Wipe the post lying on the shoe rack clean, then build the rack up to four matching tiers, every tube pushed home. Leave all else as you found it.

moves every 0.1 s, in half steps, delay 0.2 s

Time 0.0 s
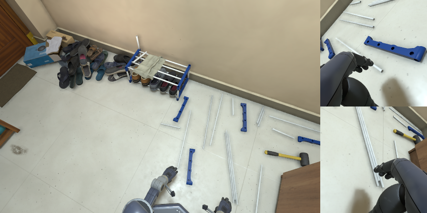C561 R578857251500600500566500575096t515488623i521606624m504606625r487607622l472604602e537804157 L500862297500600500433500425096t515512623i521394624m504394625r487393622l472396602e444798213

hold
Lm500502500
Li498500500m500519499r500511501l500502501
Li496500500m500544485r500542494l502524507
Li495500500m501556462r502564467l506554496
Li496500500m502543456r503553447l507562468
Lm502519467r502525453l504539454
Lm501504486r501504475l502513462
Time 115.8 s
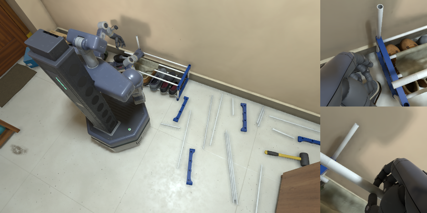C561 R436812547518590539536457583002t518534606i518557607m506545563r490543556l478542551e441803434 L392802569521581446462456419085t516506624i520397625m505415625r487430620l477446603e350785512

Lr500491498l501489495
Lt499498501i500503501m499501500r500499499l501504501
R511502494 L506504505503500498500t500489501i500514501m500512500r500509500l500516504
R526506491497500502500 L518512514506500495500t500484501i500515501r500511500l500517505
R551512484494500505500 L541518511507500492500t500487501i500512500m500512500r500511500l501513503
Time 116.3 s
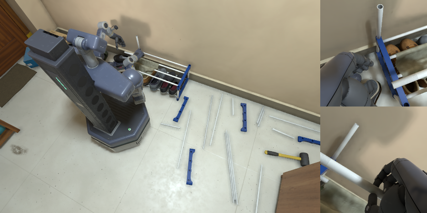C561 R436812547518590539536457583002t518534606i518557607m506545563r490543556l478542551e441803434 L392802570522581446462456419096t515511623i521396625m504397625r487396622l472403605e350785512

R572518476490500507500 L565520503508500491500i500511500m500512500r500511500
R587522469489502508500 L582518486508500491500i500512500m500512500r500511500l500503500
R594522469488502507500 L591514468507500492500t500499498i500511500m500511500r500511500
R597524469488500507500 L596510458506498495500t500493499i500505500m500505500r500510500
R596524468489500508500 L599508455505498496500t500490500i500502500m500504500r500505500e526514481
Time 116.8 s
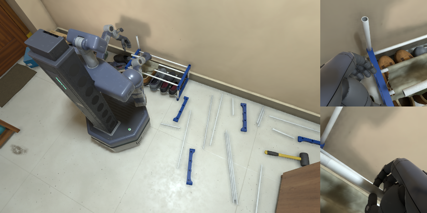C561 R454817541513594532539466586002t518534606i518557607m506545563r490543556l478542551e444804429 L409808570527583451459464416063t515496625i521419626m504417625r487414622l473420609e354788509

R596524468487502510500 L597508456505500496500t500489500i500501500r500503500
R596524468486502508500 L591508458504500495500t500496500i500504500m500503500
R595524470488500507500 L573506464t500500499i500501500m500501500
R594526469488500507500 L552504476503500498500t500498500
R596524468486502508500 L528502487m500499500
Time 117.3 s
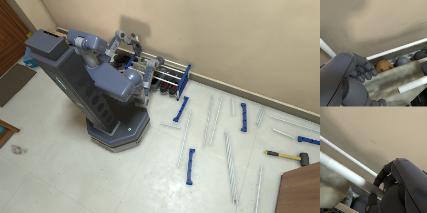C561 R480825532506598520541480589002t518534606i518557607m506545563r490543556l478542551e447805427 L435810558531584455458469415047t515485625i521424626m504423625r487421622l472420609e362791504

R596524468486502508500 Li500499500
R593522470488500507500 Lt500499500
R587522472489500506500 L500498500
R570518477492502506500
R548512484494502505500
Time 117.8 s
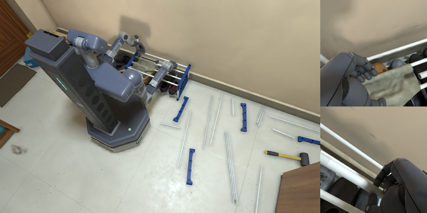C561 R506832523498600507543494590002t518534606i518557607m506545563r490543556l478542551e453803433 L440811556531584456458470414046t515484625i521423626m504423625r487422622l472420609e365791503

R526504491
hold
hold
R497502502497500492500
R494504502493500488500
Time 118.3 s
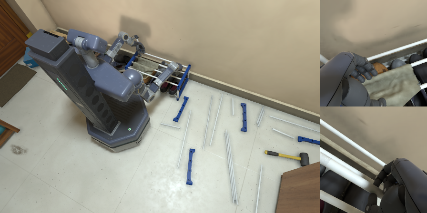C561 R515834520495600503544499590002t518534606i518557607m506545563r490543556l478542551e458800437 L440811556531584456458470414046t515484625i521423626m504423625r487422622l472420609e365791503

R490506503490500480500
R485506506487498472500
R480504510485498471500
R477500513487500472500
R468498517491500479500
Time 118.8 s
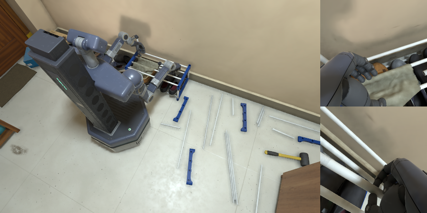C561 R513836521513599494543500590002t518534606i518557607m506545563r490543556l478542551e456801436 L440811556531584456458470414046t515484625i521423626m504423625r487422622l472420609e365791503

R457498520495500486500
R451500522
R450500523500500500500
R453498523503500508500t502518491i504481487
R454498522508500514500
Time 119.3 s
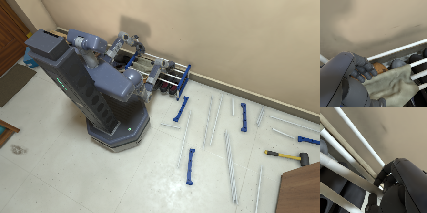C561 R503836526526596488543499590002t518534606i518557607m506545563r490543556l478542551e453802436 L440811556531584456458470414046t515484625i521423626m504423625r487422622l472420609e365791503

R462498516516498515500
R474498509525496513500
R488496504532496509500
R497496500534496502500
R499496498534496499500
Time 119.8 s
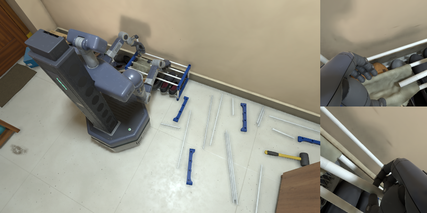C561 R493836531516599503541490591002t517534606i519557607m506545563r490543556l478542551e451803434 L440811556531584455458470414046t515484625i521423626m504423625r487422622l472420609e365791503

R499496498537496499500
R502496499537498499500
R500496497534498499500
R499496498527496499500
R499498498517498500500
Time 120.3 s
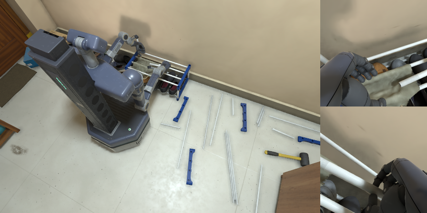C561 R492835532515592536539461583002t517534606i519557607m506545563r490543556l478542551e447805421 L440811556531584455458470414046t515484625i521423626m504423625r487422622l472420609e365791503

R500500500510500500500
hold
R500500500500500500500
hold
hold
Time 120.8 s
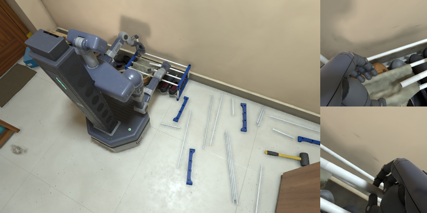C561 R492834532515587547537451579002t517534606i519557607m506545563r490543556l478542551e446806416 L440811556531584455458470414046t515484625i521423626m504423625r487422622l472420609e365791503

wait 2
R511496494494502502500
R523494487485502504500
R537492482475504507500
R546490478469506509500
R550490477467508510500
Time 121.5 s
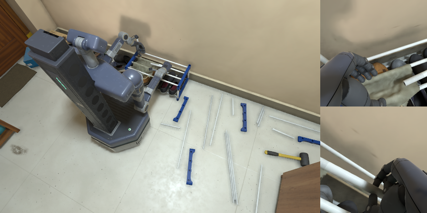C561 R496834530514591539539458582002t517534606i519557607m506545563r490543556l478542551e447806418 L440811556531584456458470414046t515484625i521423626m504423625r487422622l472420609e365791503

R552492476467508510500
R551492474467506510500
R547494477468506507500e525482559
R537506482470506497500
R521516491476504485500
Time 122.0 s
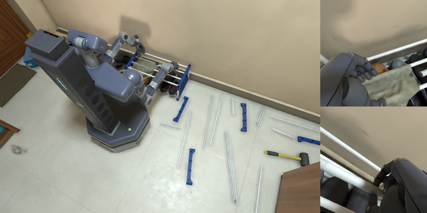C561 R510833523507599509547489587002t517534606i519557607m506545563r490543556l478542551e453803430 L440811556531584456458470414046t515484625i521423626m504423625r487422622l472420609e365791503

R508516497481502474500
R492510503483502468500t504518490
R483506508483500468500
R480502510484500469500
R480498510489500473500
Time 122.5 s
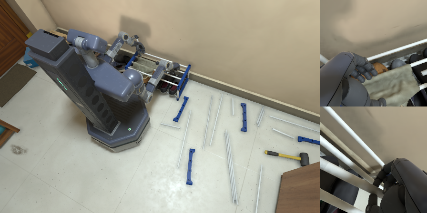C561 R513836521526596488549497587002t517534606i519557607m506545563r490543556l478542551e454802436 L440811556531584456458470414046t515484625i521423626m504423625r487422622l472420609e365791503

R477496510491500479500
R476498511493500488500
R472498513
R466500515
R460500517
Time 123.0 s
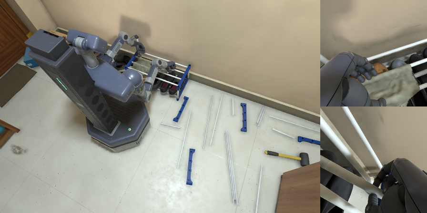C561 R508835523544588480549496587002t517534606i519557607m506545563r490543556l478542551e451802437 L440811556531584455458470414046t515484625i521423626m504423625r487422622l472420609e365791503

R459498519502500503500
R460498520504500505500
R466498515
R477498510501500504500
R488500504
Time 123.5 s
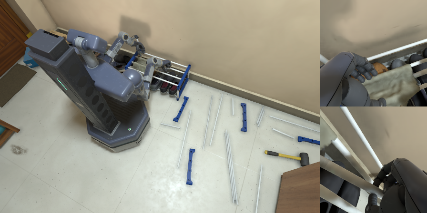C561 R497836529542589481549496587002t517534606i519557607m506545563r490543556l478542551e450801439 L440811556531584456458470414046t515484625i521423626m504423625r487422622l472420609e365791503

R496500501
hold
R500498500
R498498501501500502500
R491498504503498508500
R482498509506498515500
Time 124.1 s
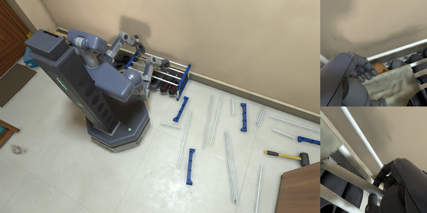C561 R495836530540590481549496587002t517534606i519557607m506545563r490543556l478542551e450801440 L440811556531584456458470414046t515484625i521423626m504423625r487422622l472420609e365791503

R479498509513498523500
R482500509517498530500
R486498505522498526500
R493496500526496518500
R499492498532496509500
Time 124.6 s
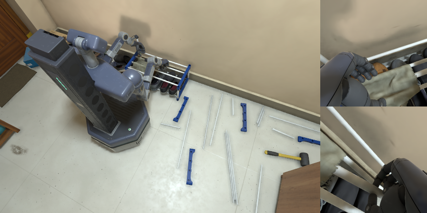C561 R490836532523597492548496588002t517534606i519557607m506545563r490543556l478542551e449801439 L440811556531584455458470414046t515484625i521423626m504423625r487422622l472420609e365791503

R502492499535496503500
R500492497537496502500
R502492496537496502500
R503494498531498501500
R502496499524498502500
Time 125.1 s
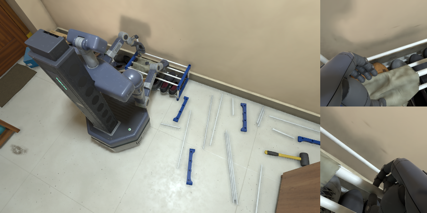C561 R489834533516596523545472585002t517534606i519557607m506545563r490543556l478542551e448804427 L440811556531584455458470414046t515484625i521423626m504423625r487422622l472420609e365791503

R500496500514498502500
R499498498504500499500
hold
hold
hold
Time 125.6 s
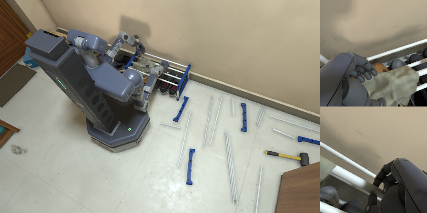C561 R489833534515592537544460580002t517534606i519557607m506545563r490543556l478542551e446806420 L440811556531584455458470414046t515484625i521423626m504423625r487422622l472420609e365791503

hold
hold
hold
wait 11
L516504491505500496500
L533510480511500492500
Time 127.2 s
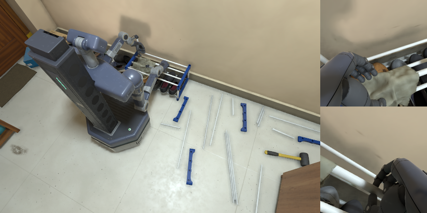C561 R489834534515592537544460580002t517534606i519557607m506545563r490543556l478542551e446806420 L440811556531584456458470414046t515484625i521423626m504423625r487422622l472420609e365791503

L556520468519498488500
L574526462526498485500
L575532460526500485500
L565536463523500487500
L542542476516500491500
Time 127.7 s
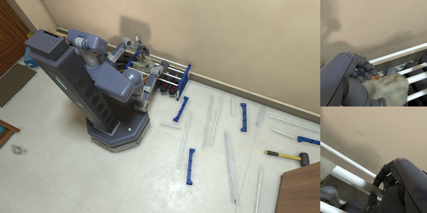C561 R489834534515592537544460580002t517534606i519557607m506545563r490543556l478542551e446806420 L452815551538586467457485411046t515484625i521423626m504423625r487422622l472420609e365796496

L519544488508500494500
Rt504519490 L505546496
L500544497
L500534500
L500522500
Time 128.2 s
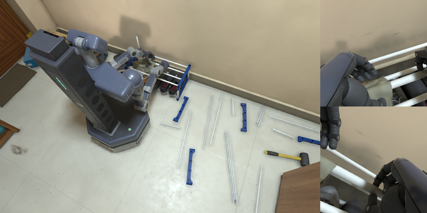C561 R489834534515592537544460580002t517534606i519557607m506545563r490543556l478542551e446806420 L462827545544587478456500410046t515484625i521423626m504423625r487422622l472420609e365799488

L499510498
hold
hold
Lt500496500i500505500m500504500r500505500l500504500
Lt500495500m500505500l500505500
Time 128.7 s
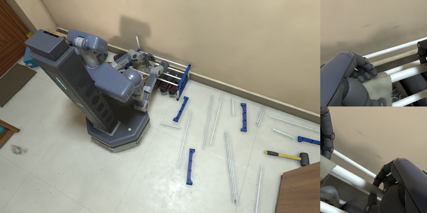C561 R489834534515592537544460580002t518534606i519557607m506545563r490543556l478542551e446806420 L462833545544587478456500410046t515484625i521423626m504423625r487422622l472420609e365800487

Lt500495500i500506500m500505500r500505500l500505500
Lt500495500i500506500m500505500r500506500l500505500
L500498500t500496500i500506500m500505500r500506500l500505500
Lt500496500i500506500m500505500r500506500l500505500
Lt500495500i500506500m500505500r500506500l500505500
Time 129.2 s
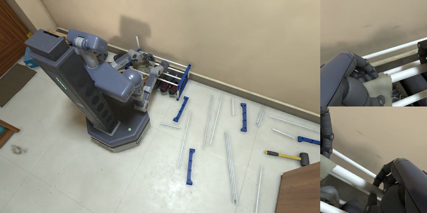C561 R489834534515592537544460580002t518534606i519557607m506545563r490543556l478542551e446806420 L462833545544587478456500410033t515478625i521430626m504429625r487429622l472427609e365800487

Lt500495500i500506500m500505500r500506500l500505500
Lt500495500i500506500m500505500r500506500l501505500
Lt500495500i500506500m500505500r500506500l501506500
Lt500495500i500506500m500505500r500506500l500505500
Lt500495500i500507500m500505500r500506499l500505500
